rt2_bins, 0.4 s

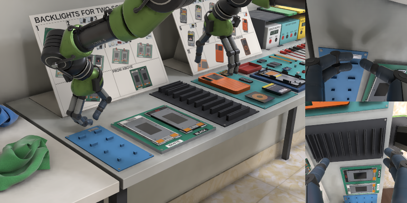R 439 -96 939, 0 0 -100, -100 -1 0, 115, tips 0 -66 146, 12 65 147, -12 65 147. L 543 271 826, 0 -9 -100, 6 -99 9, 12, tips 0 15 129, 12 -14 130, -12 -14 131. Base. Camera -379 924 1366, 67 -63 -39, -68 -73 3

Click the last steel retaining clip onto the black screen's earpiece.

0 128 128 128 128 128 128 22 128 128 128 128 128 128 128 128 128 128 128 128 128 128 128 230 128 128 128 128 128 128 128 128 128 128 128 128
